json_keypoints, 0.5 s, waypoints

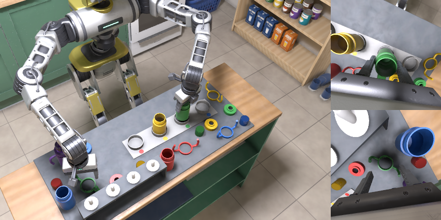R 557 -388 87, -1 0 -100, -43 -90 0, 74. L 509 106 114, -14 -2 -99, -14 99 0, 57. Base. Camera 1141 -494 1185, -48 38 -79, 58 81 4
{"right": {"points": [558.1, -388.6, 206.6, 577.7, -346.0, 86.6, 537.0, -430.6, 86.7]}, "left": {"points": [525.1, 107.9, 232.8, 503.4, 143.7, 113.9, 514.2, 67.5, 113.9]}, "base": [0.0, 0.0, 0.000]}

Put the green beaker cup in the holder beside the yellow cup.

{"right": {"points": [558.4, -386.8, 195.3, 578.1, -344.3, 75.3, 537.6, -429.0, 75.3]}, "left": {"points": [523.7, 108.5, 228.9, 502.8, 139.3, 110.0, 512.1, 73.2, 110.0]}, "base": [-0.1, 0.0, 0.000]}
